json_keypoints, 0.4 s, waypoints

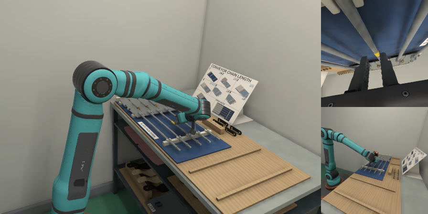R 565 452 71, -28 71 -64, -93 -37 0, 20. Camera 266 -774 705, 14 90 -40, 99 -13 7
{"arm": {"points": [599.2, 367.1, 148.0, 584.0, 459.7, 70.6, 546.8, 445.1, 70.8]}}

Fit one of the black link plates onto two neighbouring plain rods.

{"arm": {"points": [608.4, 384.0, 188.7, 631.0, 461.8, 98.2, 594.4, 466.8, 101.0]}}
